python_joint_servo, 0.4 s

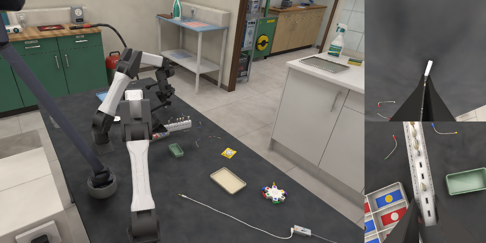R joints 74 47 58 66 120 -107, 316 156 87, 53 0 -85, -3 -100 -1, 27. L joints -28 42 69 73 68 -101, 456 486 17, 11 -36 -93, 95 30 0, 4. Camera -62 -728 727, 40 75 -53, 89 -45 3
right.servo_j([1.295, 0.815, 1.012, 1.154, 2.102, -1.860])
right.gripper.move(0.027)
left.servo_j([-0.492, 0.739, 1.210, 1.272, 1.191, -1.771])
left.gripper.move(0.004)

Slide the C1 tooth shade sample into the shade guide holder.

right.servo_j([1.301, 0.836, 0.979, 1.165, 2.102, -1.853])
right.gripper.move(0.022)
left.servo_j([-0.492, 0.743, 1.219, 1.262, 1.190, -1.772])
left.gripper.move(0.003)
